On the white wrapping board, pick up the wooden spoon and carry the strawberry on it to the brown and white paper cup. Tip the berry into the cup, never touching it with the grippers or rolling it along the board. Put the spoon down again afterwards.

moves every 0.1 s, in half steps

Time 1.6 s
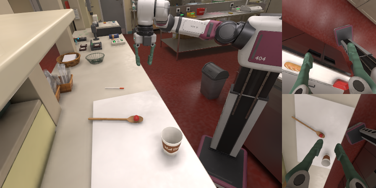C535 R496572407492600500596508526036e529539459 L678572328500600500414500551100e732503349

R453554489502464509500
R454554487503464507500
R456554487503464507500
R458554486504464509500
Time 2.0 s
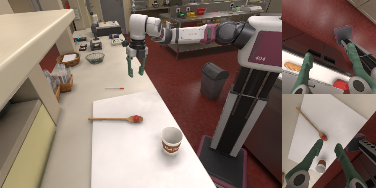C535 R486584404487599499585511551036e526554452 L678572328500600500414500551100e732503349

R460554486504464511500
R460554484504464509500
R463556483506464509500
R465556481506464509500
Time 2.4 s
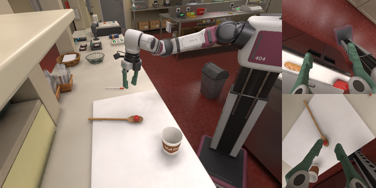C535 R478597401482598499567513573036e526567444 L678572328500600500414500551100e732503349

R465554481506464509500
R467552479508466510500
R470552478510466510500
R470550476510466510500
